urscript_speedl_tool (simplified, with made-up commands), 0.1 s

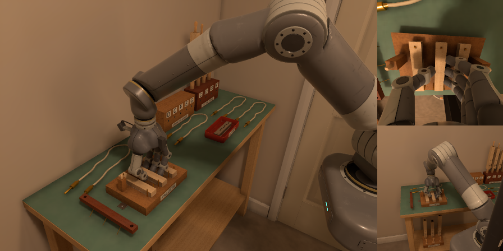R -95 570 697, 3 100 6, 54 -6 84, 19, tips 0 -23 175, 30 20 178, 0 20 178, -30 20 178. Camera 626, 3 50 87, 100 -5 0

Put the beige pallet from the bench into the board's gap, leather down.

speedl(in_tool([0.000, 0.000, 0.000, 0.00, 0.00, 0.00]), a=5)
rq_move(248)
set_thumb([0.000, -0.064, 0.029])
set_index([0.000, 0.030, 0.017])
set_middle([0.000, 0.029, 0.017])
set_ring([0.000, 0.029, 0.017])
